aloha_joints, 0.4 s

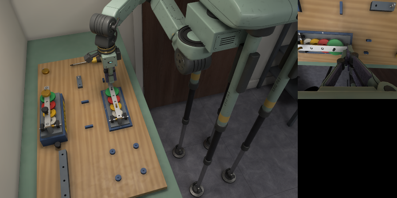R joints 87 111 -70 132 -61 90 48, 537 -82 98, 0 0 -100, 0 -100 0, 0. Torso joints 619. Base. Camera 634 658 791, -22 -63 -74, -95 33 1
[1.524, 1.937, -1.222, 2.304, -1.072, 1.569, 0.844, 0.00, 0.619, 0.000, 0.000, 0.000]

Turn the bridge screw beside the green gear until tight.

[1.502, 1.936, -1.227, 2.300, -1.075, 1.570, 1.851, 0.12, 0.618, 0.000, 0.000, 0.000]
